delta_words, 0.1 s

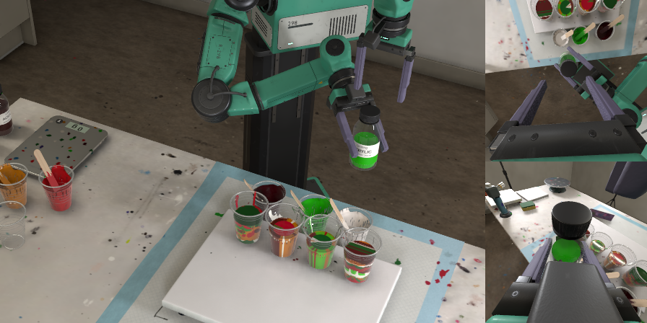R 280 1036 1302, 27 47 -84, -95 0 -30, 56. L 289 906 1327, 0 100 0, -89 0 46, 80. Camera 1264, 1 64 77, 100 -2 0

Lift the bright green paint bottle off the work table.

R right 14 down 6 away 10 ccw 3 close 10 L right 0
